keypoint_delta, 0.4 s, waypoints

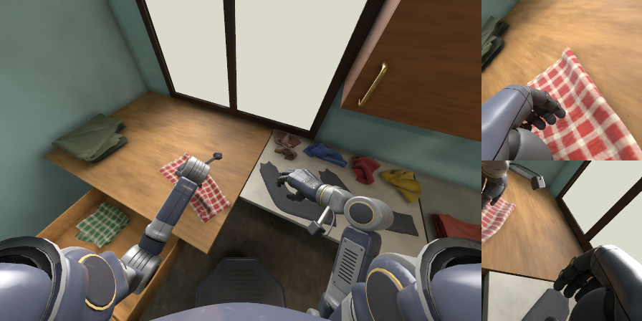R 149 484 254, -19 94 28, -54 -34 77, 31, tips 15 24 124, 21 70 125, 4 70 125, -13 70 121, -28 72 109. L -204 608 370, -1 100 1, 68 1 -74, 70, tips 14 -4 124, 21 -90 126, 4 -89 125, -12 -90 122, -27 -90 109. Base. Head 0 52. Camera 1407, 0 79 62, 100 0 0

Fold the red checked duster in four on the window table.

R500500500503502497498499504t500499500i500500500m500500500r500500500 L500525501503499495497500502t500500500i500500500m499501500r500500500l500498500
